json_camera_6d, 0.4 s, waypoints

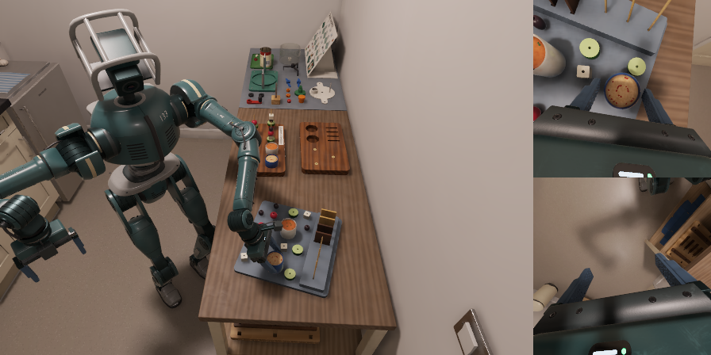R -549 226 880, 0 72 70, 72 -48 50, 110. L 25 267 1088, 49 68 55, -17 70 -70, 74. Base. Camera 1011, 0 -72 -70
{"right": {"position": [-0.549, 0.226, 0.880], "rotation": [-0.692, -0.505, 0.515, 0.722, -0.480, 0.499], "gripper": 0.110}, "left": {"position": [0.025, 0.267, 1.088], "rotation": [0.855, -0.246, -0.456, -0.172, 0.695, -0.698], "gripper": 0.074}, "base": [0.000, 0.000, 0.000]}

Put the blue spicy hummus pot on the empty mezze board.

{"right": {"position": [-0.549, 0.226, 0.880], "rotation": [-0.692, -0.506, 0.515, 0.722, -0.480, 0.499], "gripper": 0.110}, "left": {"position": [0.026, 0.271, 1.093], "rotation": [0.853, -0.252, -0.458, -0.171, 0.692, -0.701], "gripper": 0.068}, "base": [0.000, 0.000, 0.000]}
